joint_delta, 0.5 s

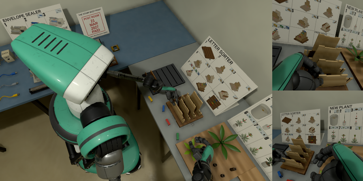R joints -16 46 42 116 94 -74 17, 406 -363 218, 5 71 -70, 100 -7 -1, 19, tips 15 30 124, 23 64 125, 6 64 125, -10 40 66, -21 40 60. L joints 29 18 -47 103 22 -47 77, 495 -107 82, 0 -79 -62, -99 -7 8, 0, tips 15 -40 125, 25 -52 126, 7 -55 125, -10 -43 55, -22 -42 50. Torso joints 244. Base. Camera 86 -406 1058, 21 44 -87, 89 -46 -2

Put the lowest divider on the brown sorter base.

R500500500501500500500499i500500500m500499500r500500500l500500500 L503492493495480484500500t506476490i496513495m498510495r500500500l501501501 B500500500
